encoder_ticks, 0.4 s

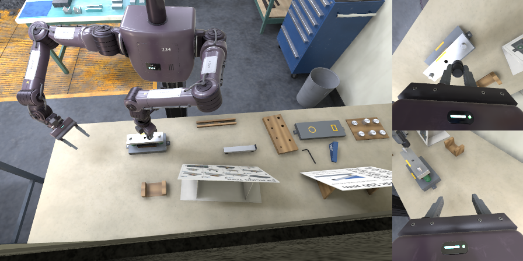R joints 100 103 -122 100 -47 34 -149, 391 -413 1018, 34 62 -71, 88 -48 0, 70. L joints 97 -2 -106 102 -72 2 152, 342 -81 1021, 1 -1 -100, 65 76 0, 27. Torso joints 860. Base. Camera 797 159 1922, -48 0 -88, -3 100 2
3187,3216,663,3187,1512,2436,355,70,3150,2030,838,3207,1231,2073,3781,27,860,0,0,2048

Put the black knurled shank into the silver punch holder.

3186,3211,655,3186,1523,2435,357,70,3119,1937,821,3126,1241,2071,3717,0,864,0,0,2048
